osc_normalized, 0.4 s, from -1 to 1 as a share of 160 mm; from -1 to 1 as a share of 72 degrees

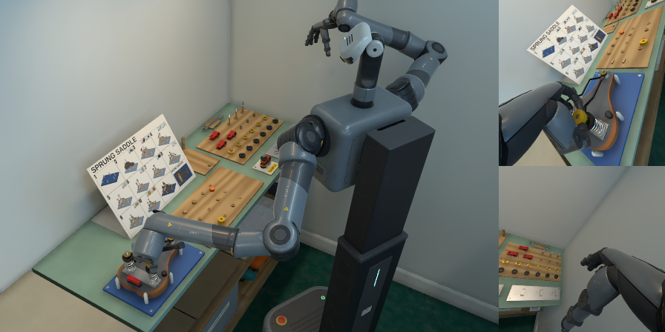R 550 -255 500, 0 0 -100, 100 0 0, 96, tips 17 -13 122, 29 106 123, 6 107 125, -18 107 121. L 168 660 133, -1 0 -100, -99 10 1, 10, tips 17 -27 107, 25 -63 109, 6 -45 63, -14 -43 57. Base. Camera -789 953 1287, 65 -44 -62, -54 -84 3

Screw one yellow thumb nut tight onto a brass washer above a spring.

[0.000, 0.000, 0.000, 0.000, 0.000, 0.000, -1.00, 0.000, 0.000, 0.000, 0.000, 0.000, 0.000, 0.000, 0.000, 0.000, 0.000, 0.000, 0.000, 0.010, -0.013, 0.001, -0.003, -0.002, -0.597, 1.00, 0.001, 0.023, 0.009, 0.003, -0.024, 0.008, 0.000, 0.000, 0.000, 0.000, 0.000, 0.000, 0.000, -0.001, 0.001]
